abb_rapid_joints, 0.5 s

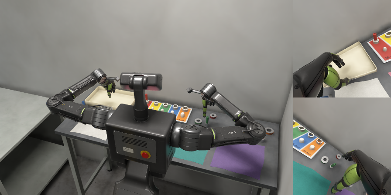R joints 71 58 -52 129 -119 96 -120, 438 -221 166, 0 0 -100, 100 0 0, 96, tips 15 -12 123, 21 106 124, 4 106 125, -13 107 122, -28 104 102. L joints 48 82 -36 117 66 -75 42, 452 400 142, 0 0 -100, -99 -17 0, 41, tips 15 -19 124, 23 -75 125, 6 -75 125, -10 -40 66, -22 -40 60. Torso joints 387. Base. Camera -885 -416 1172, 76 32 -57, 36 -93 -5
T_ROB_R: MoveAbsJ [70.6,58.0,-52.1,128.7,-118.8,96.0,-120.5], vmax, fine, tool0;
T_ROB_R: g_MoveTo 96.0;
T_ROB_R: Set_thumb [14.9,-12.0,123.1];
T_ROB_R: Set_index [21.1,105.6,124.2];
T_ROB_R: Set_middle [3.9,106.3,125.3];
T_ROB_R: Set_ring [-12.6,106.7,121.6];
T_ROB_R: Set_little [-28.2,104.3,102.2];
T_ROB_L: MoveAbsJ [48.3,81.9,-36.2,116.7,66.2,-75.2,42.3], vmax, fine, tool0;
T_ROB_L: g_MoveTo 41.3;
T_ROB_L: Set_thumb [15.2,-18.6,124.1];
T_ROB_L: Set_index [23.5,-75.0,124.9];
T_ROB_L: Set_middle [6.0,-74.8,125.2];
T_ROB_L: Set_ring [-9.8,-40.1,65.7];
T_ROB_L: Set_little [-21.5,-39.5,59.5];
Set_torso [386.9];
Set_base [0.0,0.0,0.0];

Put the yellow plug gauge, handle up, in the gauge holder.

T_ROB_R: MoveAbsJ [70.7,57.9,-52.1,128.6,-118.8,96.1,-120.6], vmax, fine, tool0;
T_ROB_L: MoveAbsJ [46.2,106.4,-46.6,116.3,80.3,-54.1,35.6], vmax, fine, tool0;
T_ROB_L: Set_thumb [15.5,-18.6,124.0];
T_ROB_L: Set_index [23.4,-75.1,124.9];
T_ROB_L: Set_middle [6.0,-74.9,125.1];
T_ROB_L: Set_ring [-9.9,-40.2,65.8];
T_ROB_L: Set_little [-21.4,-39.5,59.5];
Set_base [-0.1,-0.1,0.0];
